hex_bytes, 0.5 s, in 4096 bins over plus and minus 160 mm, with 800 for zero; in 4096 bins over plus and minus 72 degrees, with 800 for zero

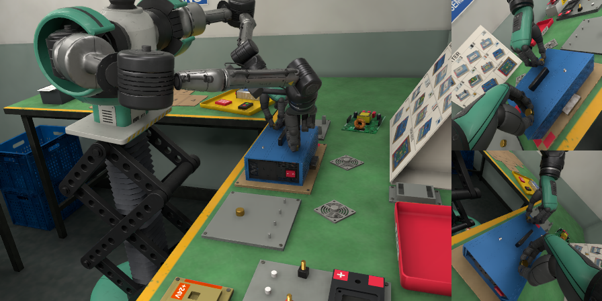R 138 403 907, 0 100 -1, 8 1 100, 9, tips 18 34 124, 23 58 125, 5 58 125, -10 41 57, -22 41 52. L 109 404 1066, 1 100 1, -77 0 63, 9, tips 15 -35 123, 24 -58 125, 6 -60 125, -10 -41 57, -21 -41 52. Base. Camera 492, -3 41 91, 100 8 0

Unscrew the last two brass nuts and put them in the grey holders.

8088047FE80480118AFFF7D47F47FE8008008008008008007F58137F28008008008167F67FE7F480C18AFFF8008008008008008008008008007F57F37ED800800800800800800
